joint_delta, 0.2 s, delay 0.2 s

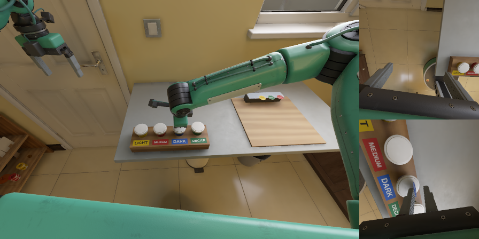R joints 105 12 -110 113 72 -71 8, 517 45 128, 40 5 -91, 90 13 41, 20. L joints 115 69 -97 97 -79 105 -151, 544 465 310, 0 0 -100, 0 -100 0, 110. Torso joints 654. Base. Camera 132 9 581, 65 6 -76, 9 -100 0

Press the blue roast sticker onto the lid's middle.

R476506521453614497413500
